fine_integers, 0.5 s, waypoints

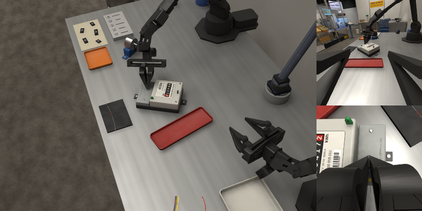R 485 -159 53, 17 51 -84, 93 -37 -3, 0. L 280 222 194, 38 -92 -9, -92 -37 -14, 66. Camera 629 736 992, -13 -63 -76, -96 26 -5
48477,-15857,5342,-22660,-15195,-6331,0,28003,22220,19401,15263,-11775,15263,6600

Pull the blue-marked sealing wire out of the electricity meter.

49265,-14794,5969,-22714,-14985,-6486,0,28007,22225,19416,15266,-11764,15263,6600
